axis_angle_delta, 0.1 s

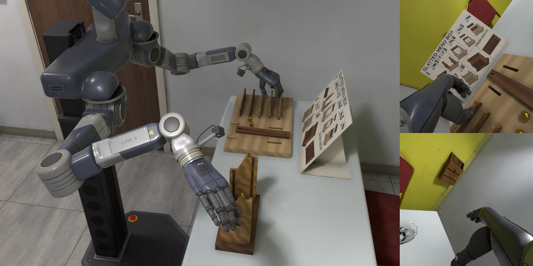R 473 -539 377, 27 -32 -91, 58 -69 42, 96, tips 15 -12 123, 21 106 124, 4 106 125, -13 107 122, -28 104 102. L 583 395 159, 14 11 -98, -93 34 -10, 28, tips 15 -25 124, 24 -68 125, 6 -68 125, -10 -41 66, -21 -39 60. Base. Camera 547 -1199 1084, -15 80 -58, 99 16 -3

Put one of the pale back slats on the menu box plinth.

right position: 0.0 0.0 0.0; thumb: 0.0 0.0 0.0; ring: 0.0 0.0 0.0; little: 0.0 0.0 0.0
left position: 2.0 4.8 -1.4; rotation: -0.33 0.36 0.87 8.0; gripper: 2.8; thumb: 0.0 0.1 0.0; index: 0.0 0.0 0.0; middle: 0.0 0.0 0.0; ring: 0.0 0.0 0.0; little: 0.0 0.0 0.0
base: 0.0 0.0 0.0
